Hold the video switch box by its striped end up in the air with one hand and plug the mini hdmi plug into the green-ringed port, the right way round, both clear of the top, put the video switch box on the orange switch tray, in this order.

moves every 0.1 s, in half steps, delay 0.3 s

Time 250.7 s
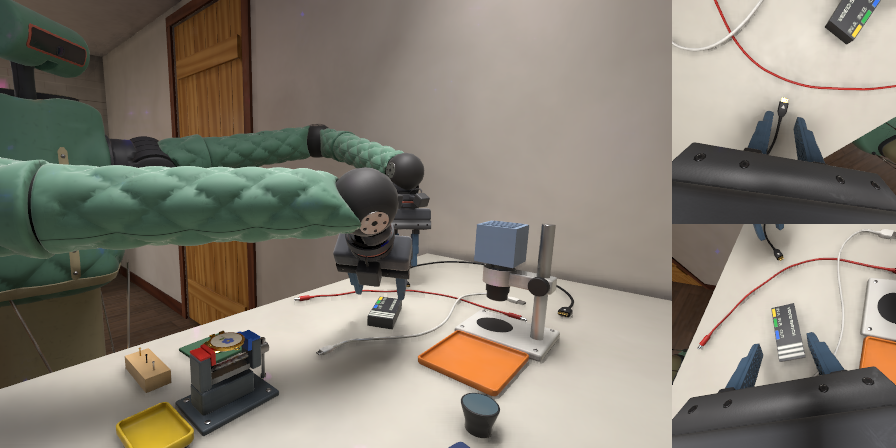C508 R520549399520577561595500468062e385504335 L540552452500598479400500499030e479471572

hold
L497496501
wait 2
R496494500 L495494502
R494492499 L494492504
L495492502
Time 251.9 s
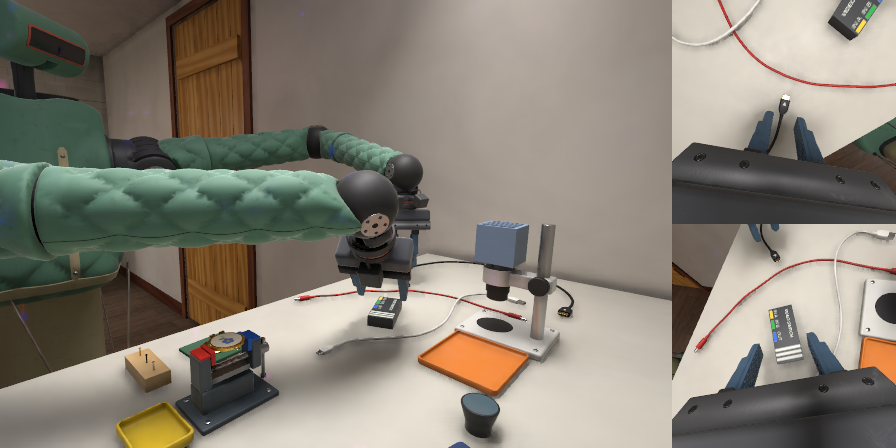C508 R521549399521577561594500467062e385505335 L540552453501598479400501498030e479472573

R498542499 L499534488
R498536499 L498530490500502500500
R497526501 L496522494
R496514500501500498460 L495512496500500500470
R496504500501500498460 L496504498
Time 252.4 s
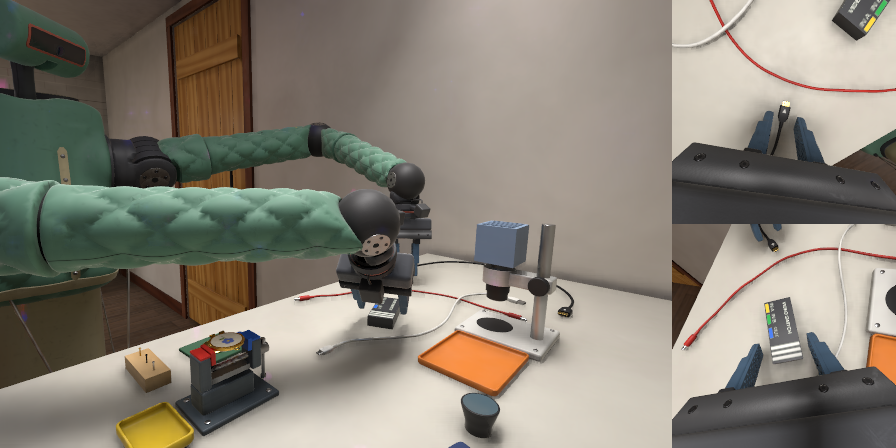C508 R521556399520577561595500468062e385508336 L540558451500598479400500499030e480471570

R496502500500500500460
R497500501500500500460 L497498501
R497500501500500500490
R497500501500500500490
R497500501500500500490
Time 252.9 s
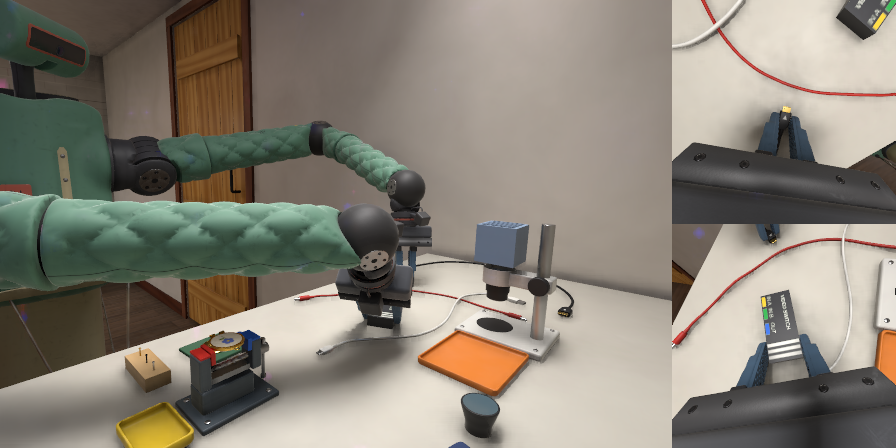C508 R521560399521576561595500468043e385511336 L540561450500598479400500500015e481469568

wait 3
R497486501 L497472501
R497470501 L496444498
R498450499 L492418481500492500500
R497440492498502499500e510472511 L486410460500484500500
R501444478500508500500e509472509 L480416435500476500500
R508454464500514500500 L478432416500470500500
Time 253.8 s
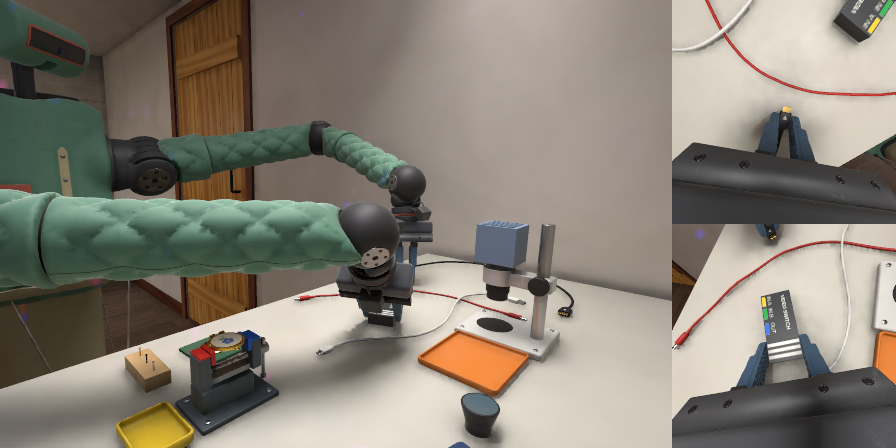C508 R521558399521576561595500468043e385510336 L541557449500598479400500500016e481469569

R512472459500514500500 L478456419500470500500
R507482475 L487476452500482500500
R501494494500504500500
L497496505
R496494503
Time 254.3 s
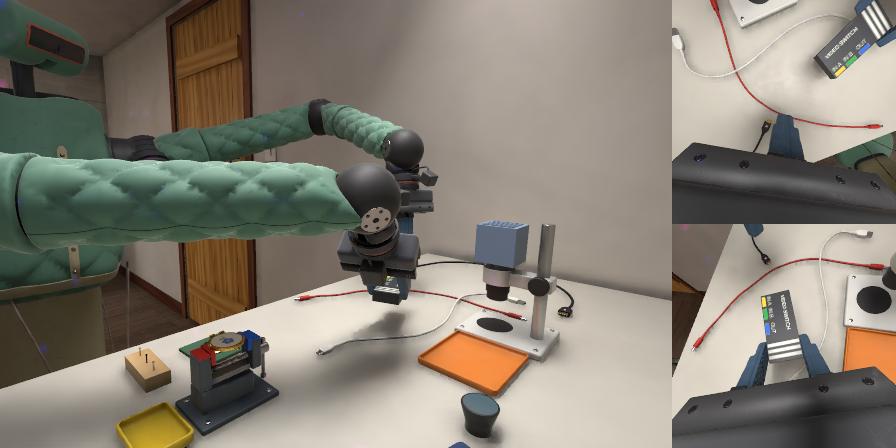C508 R523546393525577559592500461043e384503334 L536539433504598480402500478000e483452556

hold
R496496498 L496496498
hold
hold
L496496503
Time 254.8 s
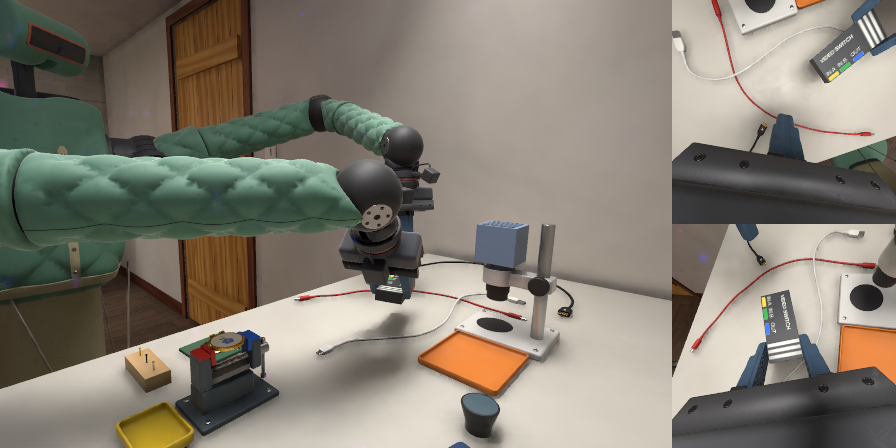C508 R523546392526577559591500459043e384502334 L536538431504598479403499476000e483451555

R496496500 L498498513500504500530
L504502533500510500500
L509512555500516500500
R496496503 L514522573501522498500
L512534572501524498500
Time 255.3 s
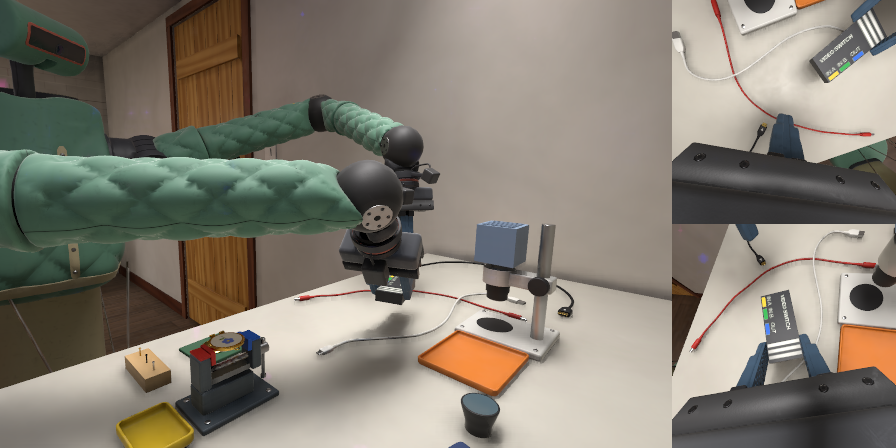C508 R523546392526577559591500460043e384502334 L536538432504598480403499477000e483451555

R497496501 L508544557500522500500
L503546535500516500500
L501538521501512498500
R496496498 L500522513501508498500
L498510508
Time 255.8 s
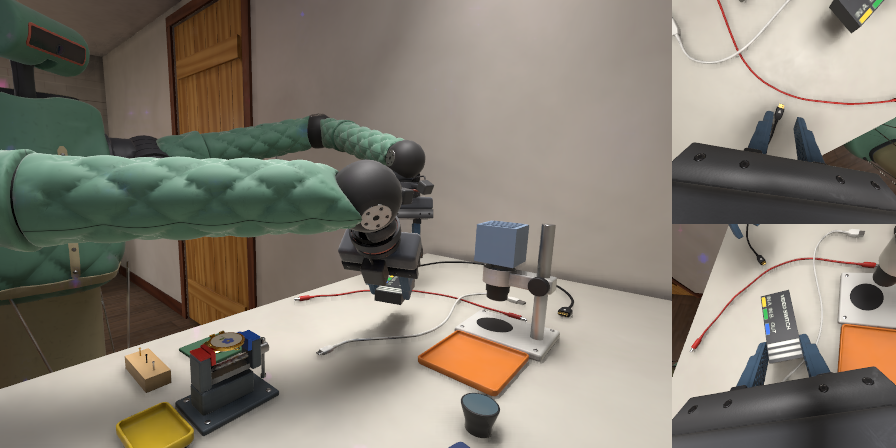C508 R523546392526577559591500459043e384502333 L540546447501598479400500495030e480465568

L497502505
L496498503
hold
R497496501
hold
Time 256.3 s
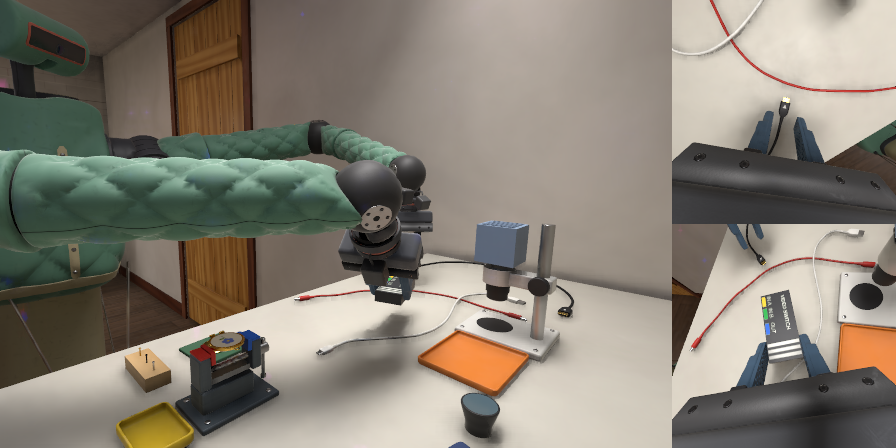C508 R523546392526577559591500460043e384502333 L540553450500598479400500501030e480468570

L496504498
L497518496500502500500
L496530494
L497532492
L497526492
